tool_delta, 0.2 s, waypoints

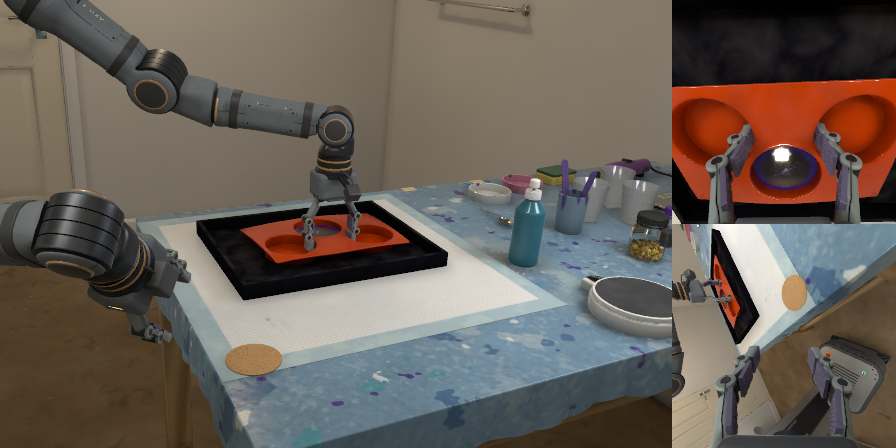R -185 397 725, 15 69 71, -20 73 -66, 64. L 12 509 1202, 0 100 0, -91 0 -42, 75. Camera 531, 2 37 93, 100 -5 0

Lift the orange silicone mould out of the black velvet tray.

R501499500503500501500 L500499496500500500491
